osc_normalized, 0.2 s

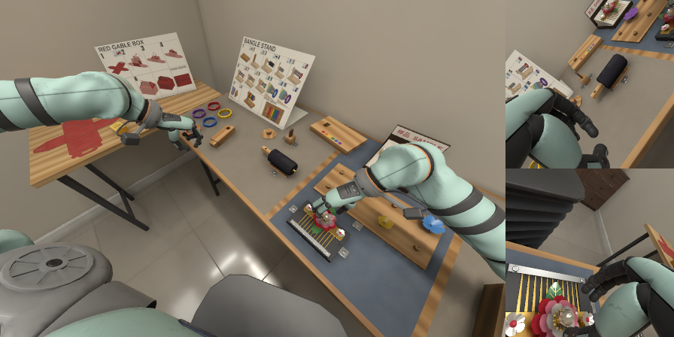R 393 -81 882, 0 0 -100, -36 93 0, 41, tips 12 13 104, 20 66 105, 5 66 105. L 421 316 992, 0 0 -100, -76 65 0, 4, tips 14 -26 98, 15 -49 100, 6 -37 58. Base. Camera 162 28 1315, 57 24 -79, 32 -94 -6

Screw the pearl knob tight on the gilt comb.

[0.008, 0.047, 0.127, 0.000, -0.002, 0.242, -0.80, 0.000, -0.068, 0.001, 0.000, 0.068, 0.001, 0.000, 0.069, 0.001, 0.000, 0.000, 0.000, 0.000, 0.000, 0.000, -0.39, 0.005, 0.109, -0.008, 0.005, -0.099, -0.009, 0.000, 0.000, 0.007, 0.000, 0.000, 0.000]
